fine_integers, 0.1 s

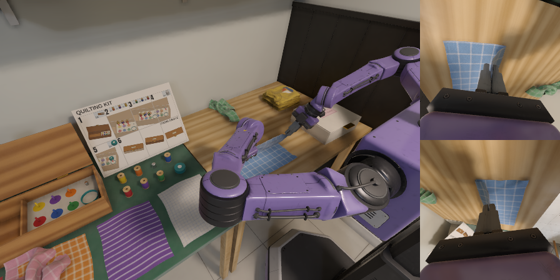R 432 -34 106, 28 40 -87, -95 0 -31, 2. L 453 223 73, 27 -14 -95, 96 0 27, 6. Base. Camera 11 646 717, 63 -39 -67, -54 -84 -2
43250,-3361,10577,-19217,17972,1011,196,45305,22300,7329,20323,19978,1368,635,0,0,0

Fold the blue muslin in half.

40372,-3337,8217,-18995,17485,312,291,43265,22292,5826,19891,19444,2184,373,10,0,4
